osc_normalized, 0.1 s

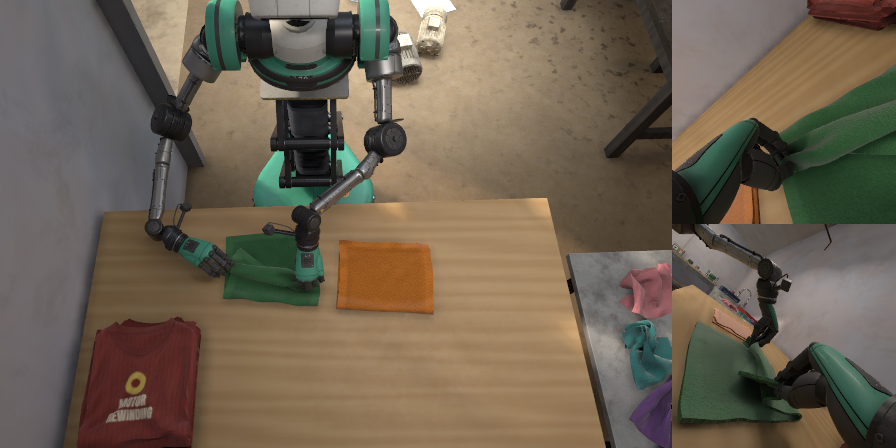R 613 -222 852, 32 60 -73, 32 66 68, 0, tips 15 41 125, 23 53 126, 4 51 126, -13 47 122, -27 49 109. L 649 1 839, -4 -1 -100, -100 -2 4, 2, tips 17 -40 123, 21 -58 125, 4 -57 125, -13 -53 122, -28 -55 110. Base. Camera 1066 82 2176, -40 1 -92, 2 100 0

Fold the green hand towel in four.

[-0.027, 0.001, -0.004, 0.000, -0.001, 0.028, 1.00, 0.000, 0.000, 0.000, 0.000, 0.000, 0.000, 0.000, 0.000, 0.000, 0.000, 0.000, 0.000, 0.000, 0.000, 0.000, -0.039, 0.003, -0.007, 0.002, 0.015, 0.018, 1.00, 0.000, 0.000, 0.000, 0.000, 0.000, 0.000, 0.000, 0.000, 0.000, 0.000, 0.000, 0.000, 0.000, 0.000, 0.000, 0.000, 0.000, 0.000]
